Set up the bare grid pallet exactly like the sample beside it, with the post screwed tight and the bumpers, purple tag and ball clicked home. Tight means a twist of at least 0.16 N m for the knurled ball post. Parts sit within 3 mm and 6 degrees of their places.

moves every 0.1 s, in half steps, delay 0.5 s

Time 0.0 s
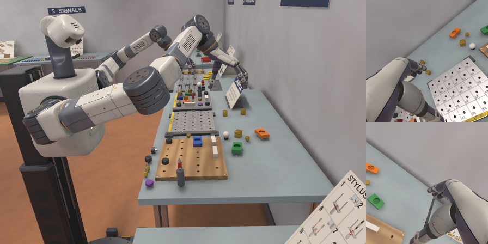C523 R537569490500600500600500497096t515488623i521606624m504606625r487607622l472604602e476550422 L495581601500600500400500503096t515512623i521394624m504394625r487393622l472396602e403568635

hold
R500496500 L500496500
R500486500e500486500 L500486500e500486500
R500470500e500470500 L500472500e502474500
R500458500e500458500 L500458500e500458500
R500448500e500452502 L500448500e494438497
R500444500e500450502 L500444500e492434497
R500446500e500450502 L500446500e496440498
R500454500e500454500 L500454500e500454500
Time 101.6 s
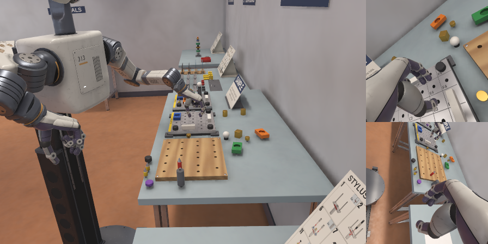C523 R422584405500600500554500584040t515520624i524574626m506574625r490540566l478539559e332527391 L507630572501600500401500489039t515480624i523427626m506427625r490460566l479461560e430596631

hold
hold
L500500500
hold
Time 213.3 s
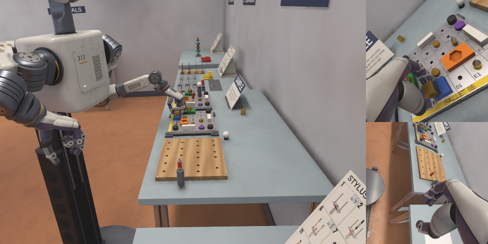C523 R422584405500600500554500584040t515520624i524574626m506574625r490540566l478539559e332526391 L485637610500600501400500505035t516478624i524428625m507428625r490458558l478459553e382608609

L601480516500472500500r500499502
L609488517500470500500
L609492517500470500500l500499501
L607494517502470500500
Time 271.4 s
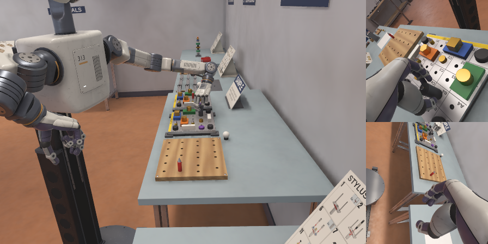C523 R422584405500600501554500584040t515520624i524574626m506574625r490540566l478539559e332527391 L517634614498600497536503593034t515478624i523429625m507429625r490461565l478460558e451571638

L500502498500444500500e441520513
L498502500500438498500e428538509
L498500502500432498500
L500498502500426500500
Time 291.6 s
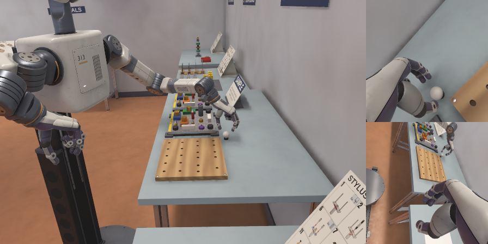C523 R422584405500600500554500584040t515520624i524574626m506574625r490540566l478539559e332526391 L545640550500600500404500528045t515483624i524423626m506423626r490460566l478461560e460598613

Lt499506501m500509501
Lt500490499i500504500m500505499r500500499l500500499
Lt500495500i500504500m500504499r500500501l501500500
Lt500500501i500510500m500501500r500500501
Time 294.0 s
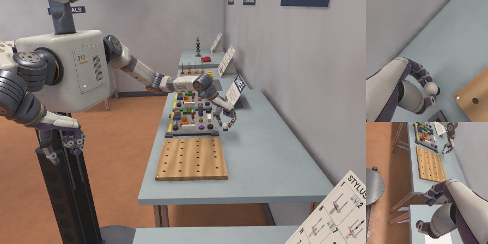C523 R422584405500600501554500584040t515520624i524574626m506574625r490540566l478539559e332526391 L543630555501600500402501517023t516472624i523432624m506435625r490458557l478459551e459595616

L462470594500486500500m499516493
L461474597t501475491i499509497m499514494e435428575
L462478590500506500500t501481494i499506498m499512495e425454557
L465482586500516500500e414500530
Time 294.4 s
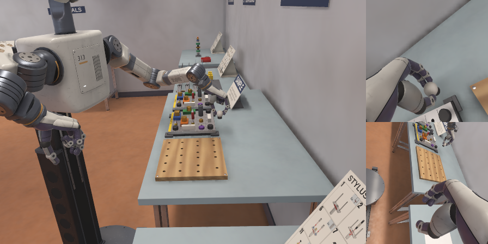C523 R422584405500600501554499584040t515520624i524574626m506574625r490540566l478539559e332526391 L537621570501600500400501493023t515472624i523433625m507435625r490457556l478458551e453589626

L467488583500524500500t501478493i499508498m499513495e411524512
L469492583500530500500t501475492i499509498m499514494e416516509
L471496576502534500500t502472490i498511497m499516493
L474498568502536500500
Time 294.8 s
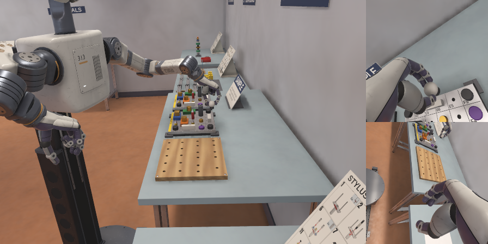C523 R422584405500600501554499584040t515520624i524574626m506574625r490540566l478539559e332526391 L529615589501600500401501488023t515472624i524433625m507435625r490457556l478458551e440578640

L480506555502534498500
L485516541500528498500
L491524526500518500500
L496528511t502473490
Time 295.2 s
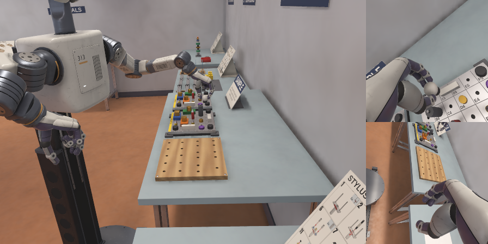C523 R422584405500600501554499584040t515520624i524574626m506574625r490540566l478539559e332526391 L522614605501600499400501508023t515472624i524433625m506435625r490457556l478458551e423581642

L500522500t501482494i499507498m500512495
hold
L500502500
hold
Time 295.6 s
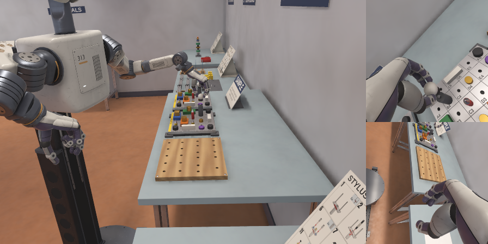C523 R422584405500600501554500584040t515520624i524574626m506574625r490540566l478539559e332526391 L518616614502600499404502528023t515472624i523433625m506435625r490457556l478458551e416582642

hold
L500500500502500500500
L498504502
L499506504502502502500
L499510504
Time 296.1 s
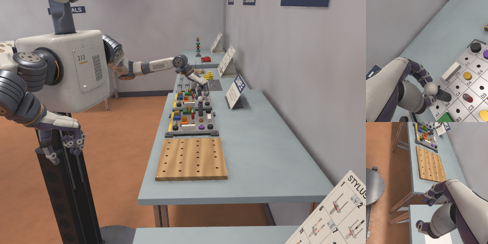C523 R422584405500600500554500584040t515520624i524574626m506574625r490540566l478539559e332526391 L518619614502600499404502529023t515472624i523433625m506435625r490457556l478458551e416582641

L500510502502500500500
L500512500
L500512500
L500512500
L498512500
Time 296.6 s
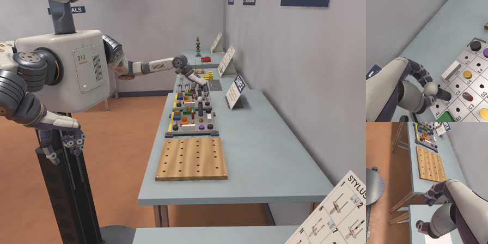C523 R422584405500600500554500584040t515520624i524574626m506574625r490540566l478539559e332526391 L518620615501600500404501529023t515472624i523433625m506435625r490457556l478458551e416582641

L498514500t500480494
L498518500t501477492i499509498m500514494
L500522502t501474491i499510498m500515494
L498526502t501472489i499511497m499516493
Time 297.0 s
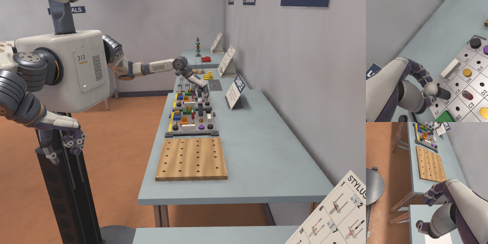C523 R422584405500600500554500584040t515520624i524574626m506574625r490540566l478539559e332526391 L518623615502600501404501529023t515472624i523433625m506435625r490457556l478458551e415583641

L498530500
L498530500t503472490m500515494
L504504501500500500500
L500504502498500502500
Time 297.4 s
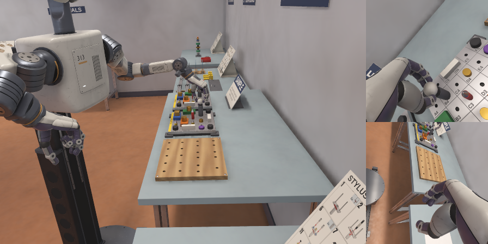C523 R422584405500600501554499584040t515520624i524574626m506574625r490540566l478539559e332526391 L518623615503600501404502529023t515472624i523433625m506436625r490457556l478458551e415583641

hold
L500506500
hold
hold
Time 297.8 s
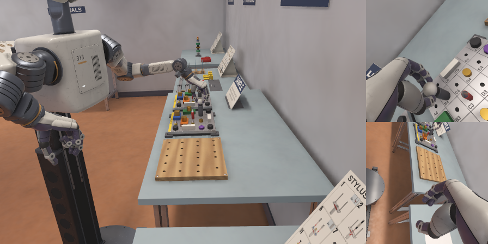C523 R421585404500600501554499584040t515520624i524574626m506574625r490540566l478539559e332526391 L518623615503600501404503529023t515472623i524434624m506436625r490457556l478458551e415584641

L498504500500500502500t502474491i498510497m499514494
Lt501488497i499504499m499506498
Lt500501500i500499500m500499500
Lt500503500i500498500m500498500
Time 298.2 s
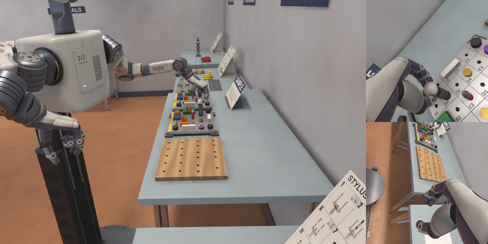C523 R422584405500600501554500584040t515520624i524574626m506574625r490540566l478539559e332526391 L518623615503600501404502529023t516472624i524434625m507436625r490457556l478458551e415584641

Lt500504500i500496500m501496500
Lt500508500i500492500m500491500r500501502l500501501
Lt500506501i500492501m500491500r500502506l501502505
Li500497501r500501504l500501504
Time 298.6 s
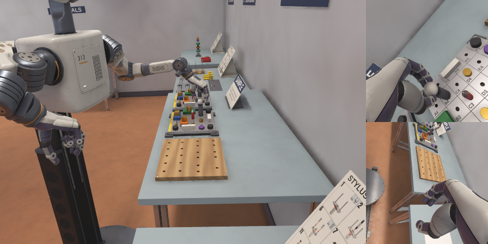C523 R422584405500600501554500584040t515520624i524574626m506574625r490540566l478539559e332526391 L518623615502600501404502529025t516473624i524432625m506435625r490457556l478458551e415584641

L500496500i500501500m500499500r500503504l501502503
L500480500r500502504l500501504
L500460500
L500436500l500499503
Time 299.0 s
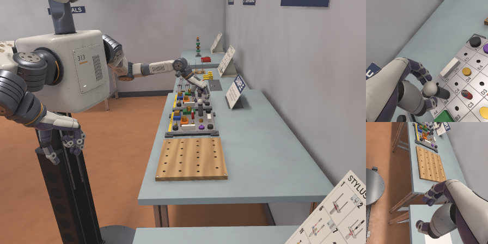C523 R422584405500600500554500584040t515520624i524574626m506574625r490540566l478539559e332526391 L518624615502600501404501529040t516480624i524424625m507426625r490458558l478460553e415584641

L500418502t500506499i500494500m500494500r500500502l501500502
L503402508t499509499i500490500m500491500
L506400511t500508500r500499501
L508410519
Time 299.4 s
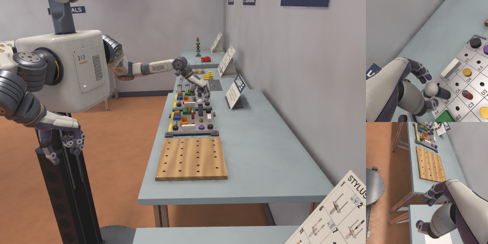C523 R422584405500600500554500584040t515520624i524574626m506574625r490540566l478539559e332526391 L518620615502600501404502529041t516481625i524425625m507425625r490461564l478461558e415583641

L509426525t500502500
L509452527
L509472525
L505490515500500502500
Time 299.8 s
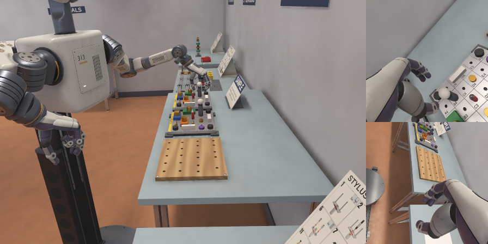C523 R422584405500600501554500584040t515520624i524574626m506574625r490540566l478539559e332526391 L518601616502600501404502529057t515489624i524417625m507417625r490460566l479461560e419578643

hold
hold
hold
hold
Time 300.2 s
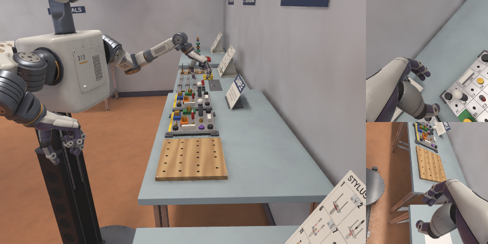C523 R422584405500600501554500584040t515520624i524574626m506574625r490540566l478539559e332526391 L520590621502600501404502529060t515491624i524416625m507416625r490460566l479461560e423574645

hold
hold
hold
hold
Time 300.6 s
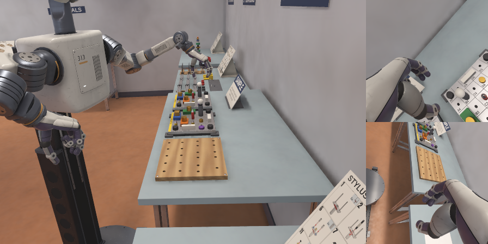C523 R422584405500600500554500584040t515520624i524574626m506574625r490540566l478539559e332526391 L520590622501600501404501529060t515491624i524416625m507416625r490460566l479461560e423574645

hold
hold
hold
hold
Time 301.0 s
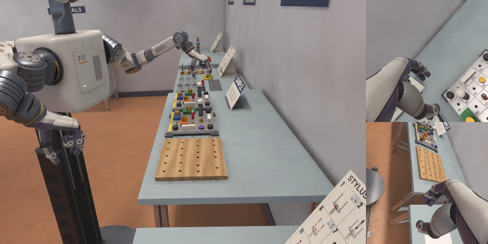C523 R422584405500600500554500584040t515520624i524574626m506574625r490540566l478539559e332526391 L520590622501600501404501529060t515491624i524416625m507416625r490460566l479461560e423574645

hold
hold
hold
hold
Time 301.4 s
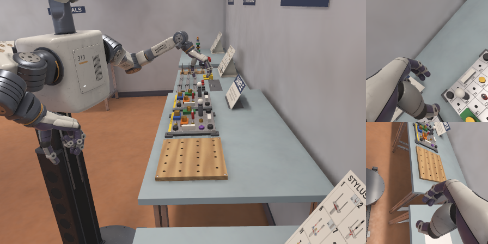C523 R422584405500600500554500584040t515520624i524574626m506574625r490540566l478539559e332526391 L520590622501600501404501529060t515491624i524416625m507416625r490460566l479461560e423574645

done
